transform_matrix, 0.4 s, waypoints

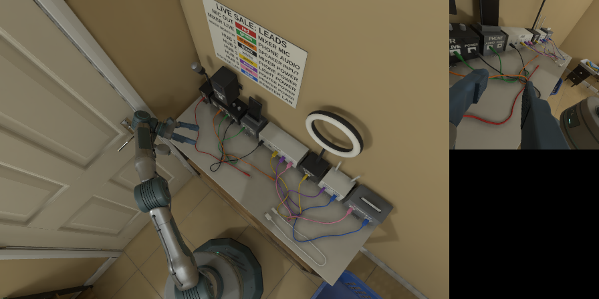R 570 306 966, 17 -88 -43, -96 -24 12, 60. Base. Camera 273 -177 2046, 27 28 -92, 45 -88 -14
matrix: 0.209 -0.963 0.172 0.570 -0.397 -0.244 -0.885 0.306 0.894 0.116 -0.433 0.966; gripper: 0.060
base: 0.000 0.000 0.000

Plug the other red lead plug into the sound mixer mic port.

matrix: 0.178 -0.966 0.187 0.565 -0.366 -0.241 -0.899 0.254 0.914 0.091 -0.396 0.978; gripper: 0.043
